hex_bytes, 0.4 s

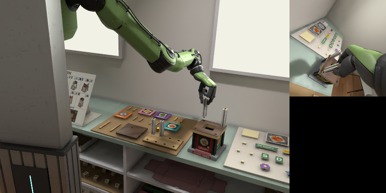R 295 461 1169, -11 97 -19, 83 -1 -56, 5, tips 16 33 125, 15 62 125, 6 44 67, -10 41 60. Base. Camera 685, 0 35 94, 100 -1 0

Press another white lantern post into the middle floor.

8148088638138097FDFFF800800800800800800800800800800800800800800800
